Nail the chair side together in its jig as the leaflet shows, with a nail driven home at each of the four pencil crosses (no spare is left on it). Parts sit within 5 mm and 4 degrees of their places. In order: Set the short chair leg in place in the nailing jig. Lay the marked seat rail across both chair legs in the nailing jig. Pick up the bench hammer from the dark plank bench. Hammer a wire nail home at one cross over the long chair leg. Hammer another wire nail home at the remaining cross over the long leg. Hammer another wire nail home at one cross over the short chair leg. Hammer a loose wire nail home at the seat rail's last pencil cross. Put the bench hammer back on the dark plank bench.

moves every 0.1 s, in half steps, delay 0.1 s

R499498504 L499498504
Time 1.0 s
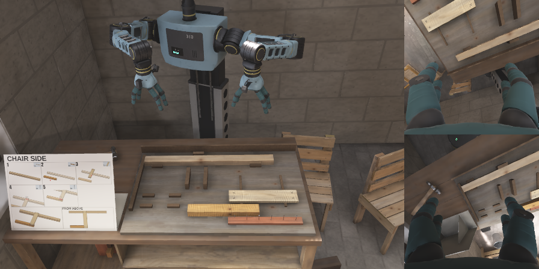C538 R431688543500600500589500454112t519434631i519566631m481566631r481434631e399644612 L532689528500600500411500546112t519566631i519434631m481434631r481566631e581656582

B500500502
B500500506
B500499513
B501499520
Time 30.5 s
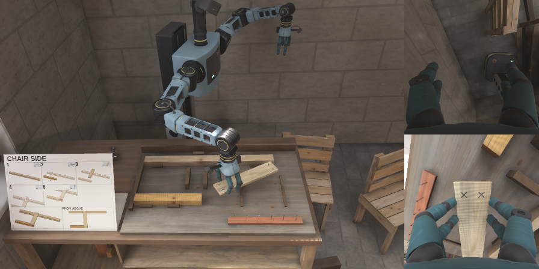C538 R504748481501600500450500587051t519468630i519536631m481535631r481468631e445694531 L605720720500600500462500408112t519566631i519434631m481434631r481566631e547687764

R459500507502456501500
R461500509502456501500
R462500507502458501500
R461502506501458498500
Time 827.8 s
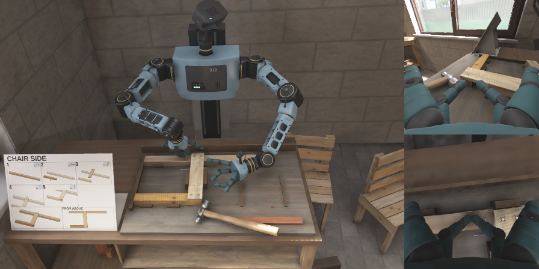C538 R458757543507591541599500483112t518409616i519592615m481507630r481493630e400710575 L493748489406506465465500594112t519591616i519409617m481483632r481517631e579704564

hold
hold
Rm500499500
R499502502r500502500
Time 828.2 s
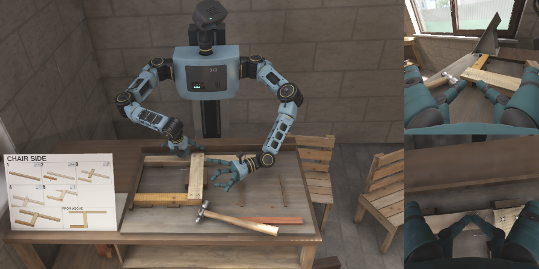C538 R458757543507591541599500483112t518409616i519592615m481507630r481493630e400710575 L493748489406506465465500594112t519591616i519409617m481483632r481517631e579704564

Rr500503499
hold
Rm500498499
Rm500497499r500504499
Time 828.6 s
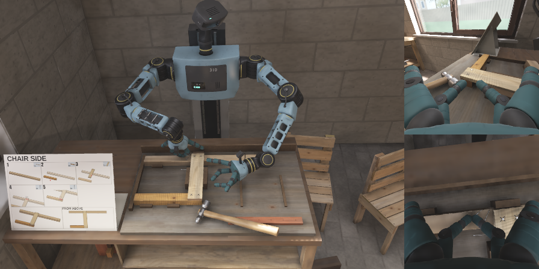C538 R458757543507591540599500483112t518409616i519592615m481507630r481493630e400710575 L493747489406506465465500594112t519591616i519409617m481483632r481517631e579704564

Rr500502499
Rm500496498
Rm500495498
hold
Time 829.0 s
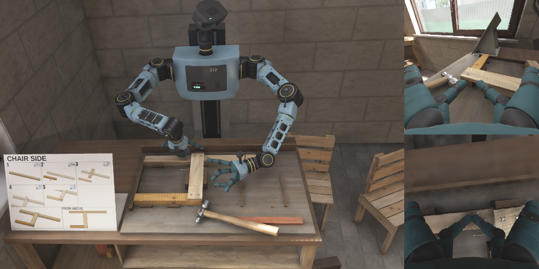C538 R458757543507591540599500483112t518409616i519592615m481507630r481493630e400710575 L493748489406506465465500594112t519591616i519409617m481483632r481517631e579704564

Rm500498500r500503499
Rm500499500
Rm500499500
Rm500499500r500501500
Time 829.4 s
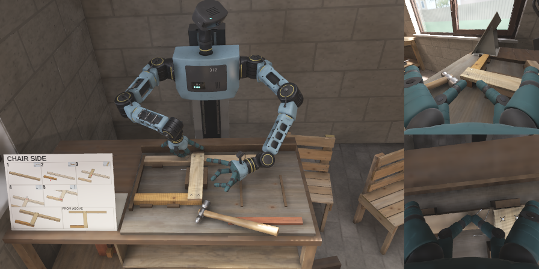C538 R458757543507591540599500483112t518409616i519592615m481506630r481493630e400710575 L493748489406506465465500594112t519591616i519409617m481483632r481517631e579704564

hold
R499502502500496500500m500499500
R499502502500492500500m500500499
R497502503500488500500e507494495
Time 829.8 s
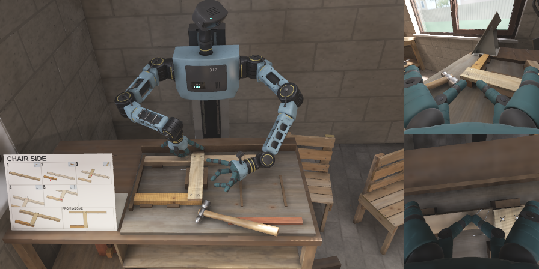C538 R458757543507591540599500484112t518409616i519592615m481506630r481493630e400710575 L493748489406506465465500594112t519591616i519409617m481483632r481517631e579704564

R497502503500486500500m500499500
R497502503500484500500m500499500e509484492
R499500502500482500500r500501499
R497502503500482500500m500498500
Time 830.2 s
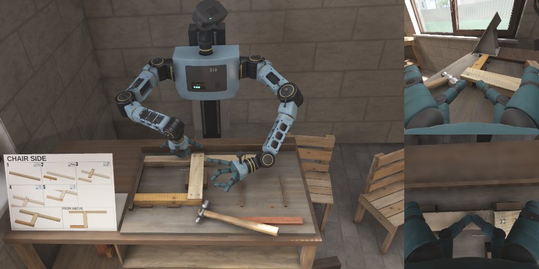C538 R458757543504591541600500491112t518409616i519592615m481507630r481493630e401708575 L493748489406506465465500594112t519591616i519409617m481483632r481517631e579704564

R497502503500482500500
R497502503500482500500m500497500r500501500e507486495
R497500503500482500500r500501500
R495500503500484500500m500497499e509480492
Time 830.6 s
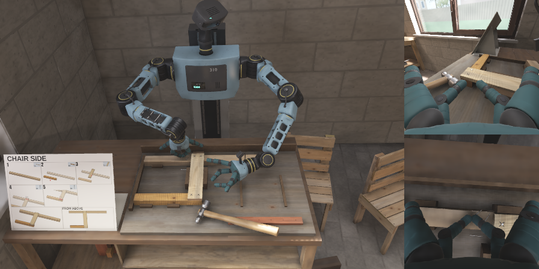C538 R457757543499591541600500502112t518409616i519592615m481507630r481493630e402706574 L493748489406506465465500594112t519591616i519409617m481483632r481517631e579704564

R495502503500484500500
R497502503500484500500
R497502503500482500500m500499499
R497502503500482500500m500500499r500502500
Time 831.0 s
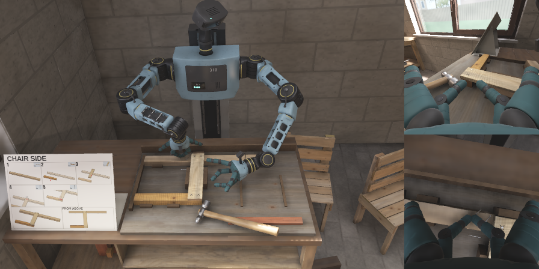C538 R457757543495591540599500514112t518409616i519592615m481506630r481493630e403703573 L493748489406506465465500594112t519591616i519409617m481483632r481517631e579704564

R497502503500482500500r500503500
R497500503502484501500m500499500r500504499e508492497
R497502503502484501500m500499500r500504499
R499502502500484500500r500504499e511482493
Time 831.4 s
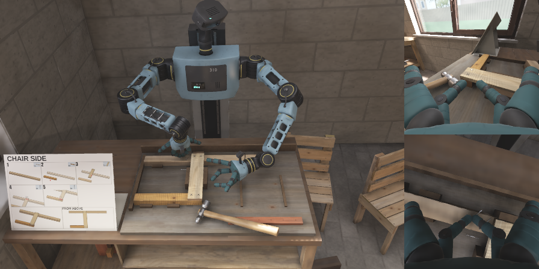C538 R456757543491591540597500523112t518409616i519592615m481507630r481493630e404703572 L493748489406506465465500594112t519591616i519409617m481483632r481517631e579704564

R499502504500486500500
Rm500498499r500504498
Rm500498500r500503498
Rm500499500
